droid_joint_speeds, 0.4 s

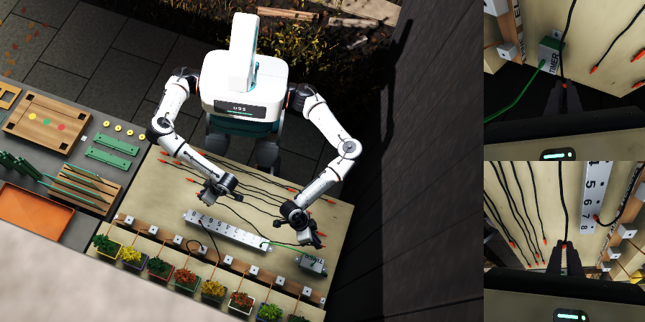R joints 113 6 -112 80 111 -101 0, 451 -103 125, -8 -43 -90, 92 -38 10, 10. L joints 108 39 -113 85 74 -94 -32, 574 375 112, 18 53 -83, -94 -16 -31, 10. Torso joints 302. Base. Camera 990 117 1793, -39 -5 -92, -15 99 2

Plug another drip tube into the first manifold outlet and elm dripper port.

[0.14, 0.06, 0.23, -0.10, 0.03, 0.13, 0.12, 1.00, 0.13, 0.00, 0.17, -0.14, 0.18, 0.03, 0.45, 1.00, 0.000, 0.000, 0.000, 0.000]
